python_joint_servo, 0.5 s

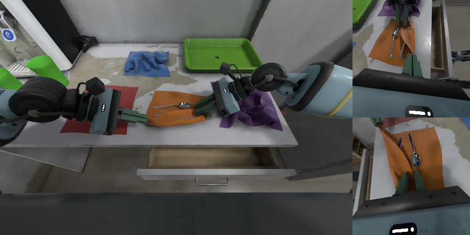R joints 114 50 -87 110 -67 46 -44, 501 -79 139, -1 77 -64, 100 0 -1, 18. L joints 116 64 -86 133 -85 37 -35, 432 100 181, 16 -79 -60, -97 0 -26, 2. Torso joints 239. Base. Head 0 57. Camera 234 0 496, 54 0 -84, 0 -100 0
right.servo_j([1.994, 0.877, -1.514, 1.921, -1.168, 0.803, -0.773])
right.gripper.move(0.018)
left.servo_j([2.016, 1.122, -1.497, 2.327, -1.479, 0.641, -0.612])
left.gripper.move(0.002)
torso.move(0.239)
base.move(0.000, 0.000, 0.000)
head.move(-0.002, 1.001)

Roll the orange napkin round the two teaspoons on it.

right.servo_j([1.989, 0.886, -1.518, 1.942, -1.180, 0.792, -0.763])
right.gripper.move(0.000)
left.gripper.move(0.000)
head.move(-0.004, 0.999)
